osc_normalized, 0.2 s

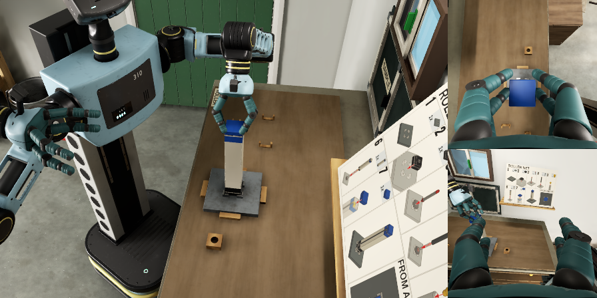R 352 -299 445, 85 49 -19, 51 -85 12, 112, tips 19 -66 131, 19 66 131, -19 66 131, -19 -66 131. L 463 41 295, 26 -43 -86, -86 -50 -1, 29, tips 18 22 131, 19 -22 131, -19 -28 132, -19 28 132. Base. Camera 919 -571 993, -44 55 -71, 79 62 -1

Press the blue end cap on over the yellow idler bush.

[0.000, 0.000, 0.000, 0.000, 0.000, 0.000, -1.00, 0.000, 0.000, 0.000, 0.000, 0.000, 0.000, 0.000, 0.000, 0.000, 0.000, 0.000, 0.000, -0.003, 0.002, -0.025, 0.000, 0.000, 0.000, 0.49, 0.000, 0.000, 0.000, 0.000, 0.000, 0.000, 0.000, 0.006, -0.006, 0.000, -0.007, -0.006, 0.000, 0.000, 0.000]
